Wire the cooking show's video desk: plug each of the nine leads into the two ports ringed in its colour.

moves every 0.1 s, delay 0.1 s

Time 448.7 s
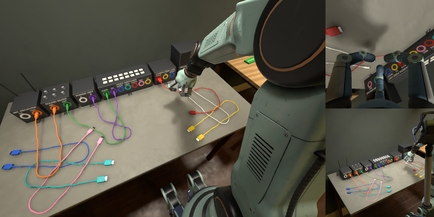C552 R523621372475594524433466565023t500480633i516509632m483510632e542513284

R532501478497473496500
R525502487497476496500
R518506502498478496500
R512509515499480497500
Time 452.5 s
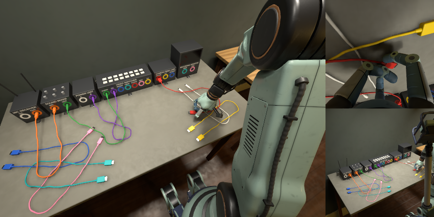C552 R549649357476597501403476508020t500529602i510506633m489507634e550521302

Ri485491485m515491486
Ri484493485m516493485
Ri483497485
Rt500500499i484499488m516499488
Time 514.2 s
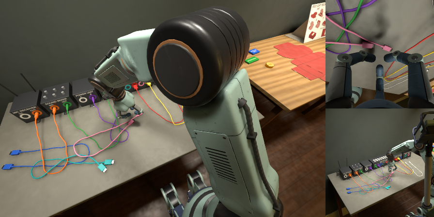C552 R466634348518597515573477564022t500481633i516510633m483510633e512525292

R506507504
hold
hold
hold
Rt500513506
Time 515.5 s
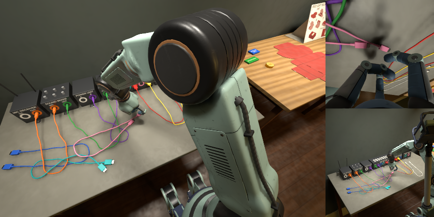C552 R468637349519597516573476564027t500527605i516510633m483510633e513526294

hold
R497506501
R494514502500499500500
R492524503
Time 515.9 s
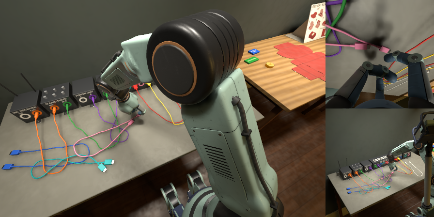C552 R467638350519597516573476564028t500529602i516510633m483510633e512526294

R493529503499498500500
R496524501
R499514500
R500506500t500500499
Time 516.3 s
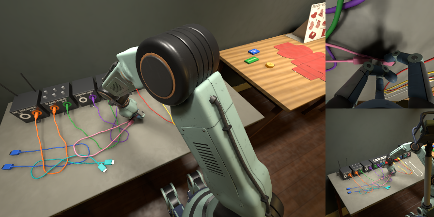C552 R465649350519597515572476565028t500529603i516510633m483510633e507532298

hold
R500500500
Rt500500501
Ri490494502m510495502
Ri489494500m511494500
Ri487492494m513492494
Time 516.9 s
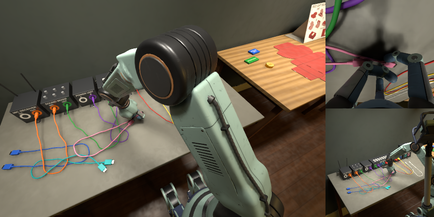C552 R465649351518597515572476565027t500529602i515509633m484509633e506533299

Ri485491487m515491488
Ri484491485m515491485
Rt500500499i484494485m516494485
Ri482498485m518498485
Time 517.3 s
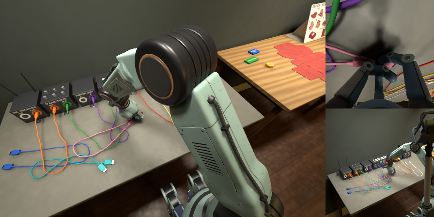C552 R465650350518597515572476565014t500529603i508500630m492500630e506533299

Ri483500486
hold
hold
R500495500
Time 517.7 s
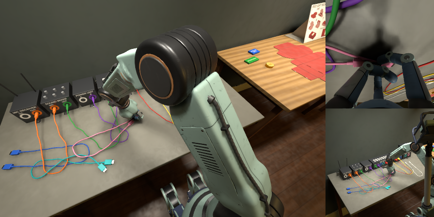C552 R465650350518597515572476565014t500529602i508498629m492499629e506533299

R500489500
R500477500
R500465501
R502456503500496500500
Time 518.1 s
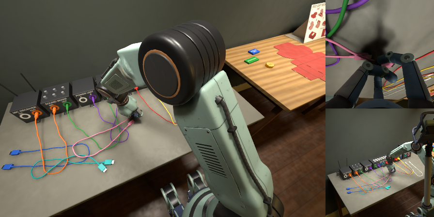C552 R465642351518597515572476565014t500529602i508498629m492499629e508530297

R503455507501491499500
R507468514501483499500
R510484522501475498500
R513494527501469498500
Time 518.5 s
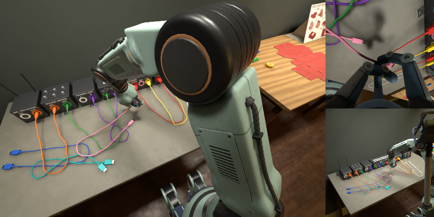C552 R467626355515597519558475578014t500529602i508498629m492499629e515524293

R514499529502465498500
R515500529502464498500
R515500529503465498500
R514500529503465499500
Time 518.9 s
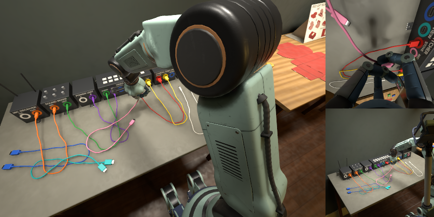C552 R473626368506596527511472596014t500529602i508498629m492499629e520523294

R513502529502466499500
R510509529502472500500
R505517529502478500500
R498525525502487500500
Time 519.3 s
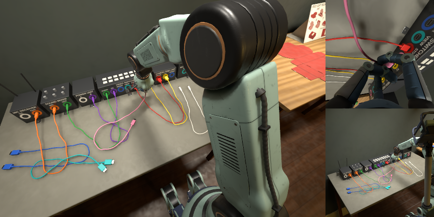C552 R478628381493595530468470590014t500528602i508498629m492499629e523524298

R494529521
R493522517
R494512513
R497505506
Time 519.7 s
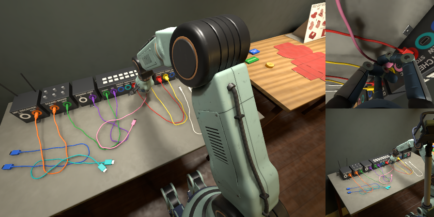C552 R476638390490595530461469587014t500529602i508498629m492499629e520531307

R499501501
hold
hold
R498499503499500501500
R496498506498500502500
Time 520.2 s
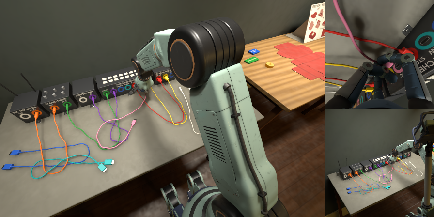C552 R475639391490595530461469587014t500528602i508498629m492499629e519533308

R495498507498499502500
R495498506498499502500
R498500505
R501502506
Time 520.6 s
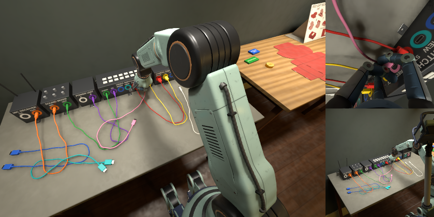C552 R473638393487595527462470587014t500529602i508498629m492499629e519535310

R501504505
R501503505
R499501504
R497500506t500500501m513500491
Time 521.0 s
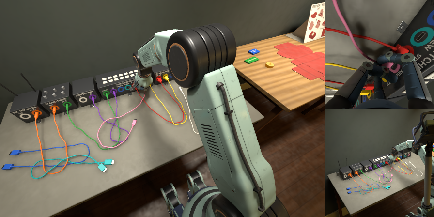C552 R473639395487595527462470588014t500529602i508498628m492498628e518536312

R496500508503500501500
R496501509506500503500
R496502510506500503500t500500499i483503489m513503493
R496502511504500502500i486504493
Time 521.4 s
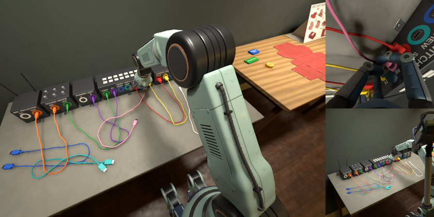C552 R472639397486594531463466586015t500529603i508495627m492495627e518536312

R496503511i486504493m511503496
R496503510
R497503506
R500503501
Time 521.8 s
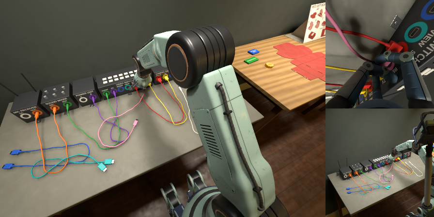C552 R471639400485593535463462585018t500529602i508492625m492492625e518537313

R502503498
R503503496
R502502497
hold
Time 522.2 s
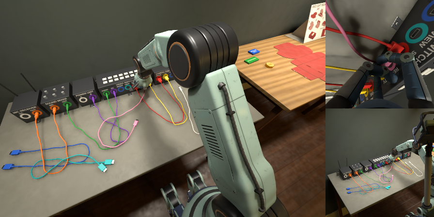C552 R472639398484592535463462585014t500528602i508497628m492497628e519535311

hold
hold
R500502501t500476522i509509505m492509505
Rt500454530i513512505m488512505
Rt500457526i514514505m486514505
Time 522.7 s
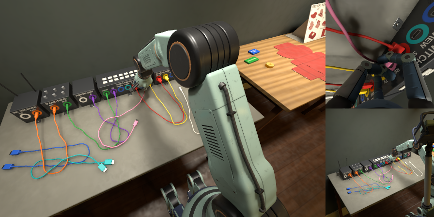C552 R472639397484593535463462585009t500519613i510500629m491500629e519535311

Rt500470514i512514504m487514504
R501501499500500500500t500479509i503507502m495511503
R502499494t500482508i497500499m502501500
R504491490t500483508i495496499m505497499
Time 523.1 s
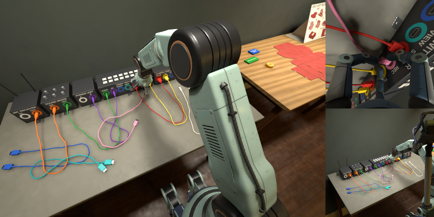C552 R472638397484592535463461585028t500485629i522514634m478514634e519535310

R506482486t500487506
R508474478500501500500m503497499
R510470471499502500500t500506499
R511476461499504499500t500510497
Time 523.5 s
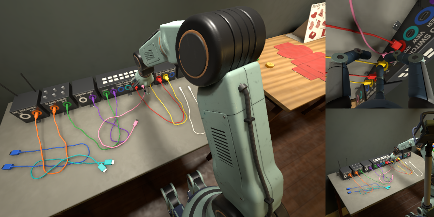C552 R475629389484592535464461585030t500470636i517510633m483510633e522528304

R512485453498507499500
R512490446497509499500t500505498
R512491441497511499500
R508493439496515499500
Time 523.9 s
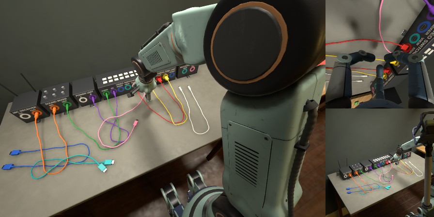C552 R480622368489593534473464589023t500480633i517510633m483510633e529517289

R502496441495518499500
R497499451494519499500
R493501464495519499500
R485505481495518499500
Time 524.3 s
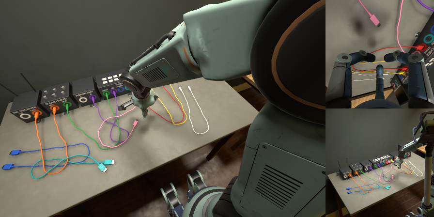C552 R481620345499595530498470595022t500481633i517510633m483510633e535511277

R479509497495517500500
R476516506495514500500
R477521506497511500500
R483525493499507501500
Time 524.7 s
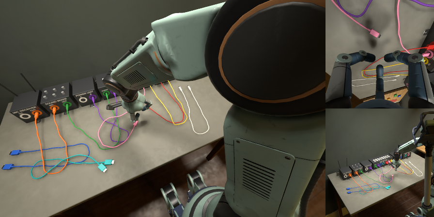C552 R473626343506597524520475595022t500481633i517510633m483510633e527515281

R490525480
R496520478
R498513484
R499507493499500500500
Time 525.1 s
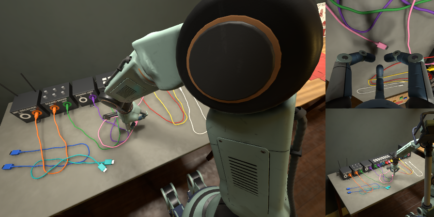C552 R469635336507597524524476594022t500481633i517510633m483510633e521518284

R500502498
hold
hold
Rt500506504
Rt500516503
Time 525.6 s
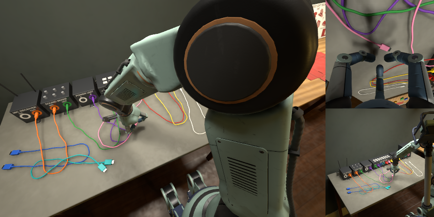C552 R469636335507597523524476594022t500481633i517510633m483510633e520518284

Rt500521495
Rt500526483
Rt500525480
Rt500522478
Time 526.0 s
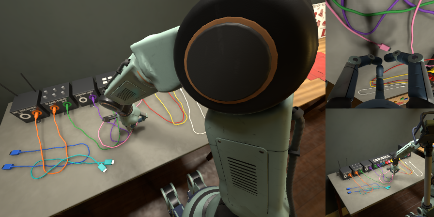C552 R469636335507597523524476594011t500502629i517510633m483510633e520518284

Rt500518480
hold
Rt500506493
hold
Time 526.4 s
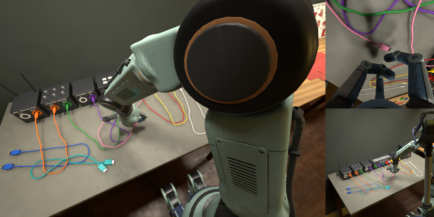C552 R469636335507597523524476594027t500526604i517510633m483510633e520518284

hold
R497507499
R493515499500499500500
R491524499
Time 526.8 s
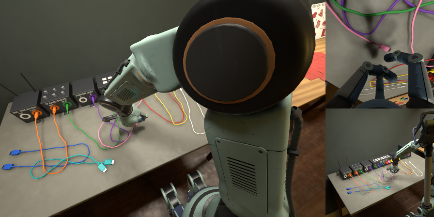C552 R468637335507597523524476594029t500529602i517510633m483510633e519518285

R491529498
R494524499
R498514500
R500507500t500500499
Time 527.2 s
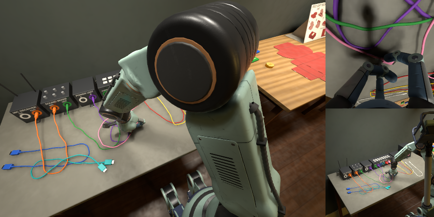C552 R465648334507597523523476594029t500528603i517510633m483510633e513523289

hold
hold
Rt500500501i490495502m509494502
Rm511494500
Ri490494502m513492495
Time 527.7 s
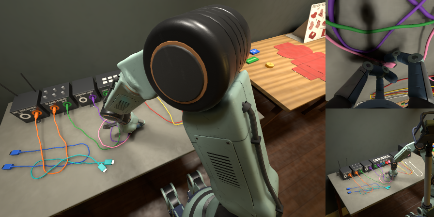C552 R465649334507597523523476594027t500529602i516509633m485509633e512524289

Ri486491492m514491490
Ri485490485m515491485
R501502499i486491487m516494486
Rt500500499i487495489m515498488
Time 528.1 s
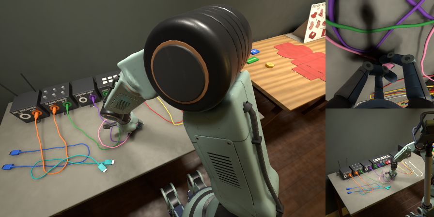C552 R465649334506597523523476594014t500529603i508502632m491500631e512524289

Ri487499491m514501490
Rm514501491
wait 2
Rt500476523i507508502m493511503
Rt500454530i512511502m489515503
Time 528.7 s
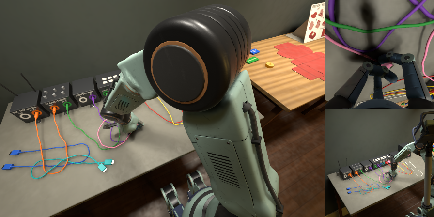C552 R465650334507597523523476594014t500529602i508500631m492497630e512524289

Rt500457526i513512502m487516503
Rt500473513i507507501m492508502
Rt500480509i501502501
R500502499t500482508i498499500m502498500
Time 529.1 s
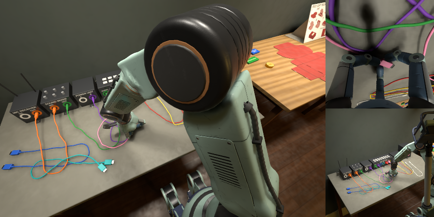C552 R465649334506597523523476594020t500491627i519511633m481512633e512524289

R500499499501500500500t500482508i498498500m503497500
R501493499501501500500t500483507
R504484497500505499500t500487507i499499500
R508475495500509500500t500502500i497498499m502498498
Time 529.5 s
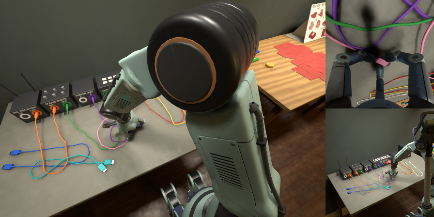C552 R465647334506597523524476594026t500476633i517510633m483510633e513523288

R508474495501509500500t500513494i493496495m506496495
R507481496500508500500t500518491i489494492m511493492
R503491499t500503498i499499500m501499500
R501497500t500498502i505503504m495503504
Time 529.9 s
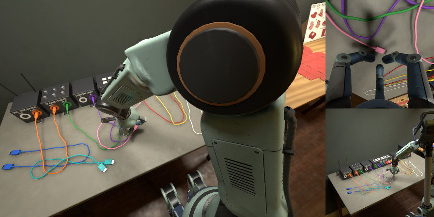C552 R468637332509597522535476590013t500483630i511507629m488507629e519518284

hold
hold
hold
Rt500512506
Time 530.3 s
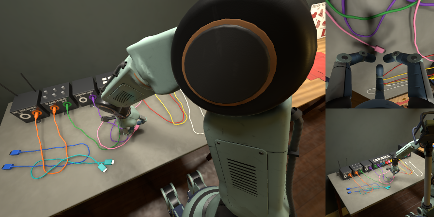C552 R468636332509597522536476590021t500481632i516509632m484509633e519518284

Rt500517502
Rt500523492
Rt500526481
Rt500524479
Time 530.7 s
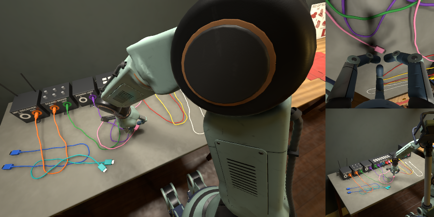C552 R468636332509597522536476590011t500497634i516509633m483510633e519518284

Rt500521478
Rt500515482
hold
hold
